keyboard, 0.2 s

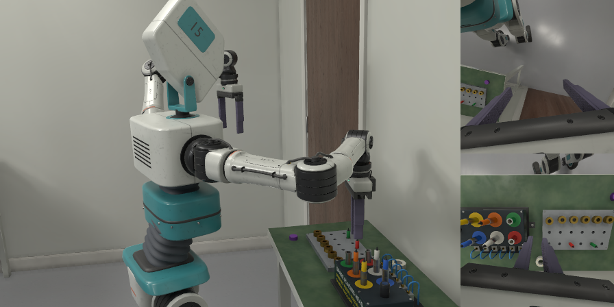R 326 527 1195, -1 100 0, 5 0 100, 22. L -12 309 1732, 0 100 0, -46 0 89, 128. Base. Camera 652, -1 23 97, 100 5 0

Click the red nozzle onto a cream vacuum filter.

R> d12 f15 w42
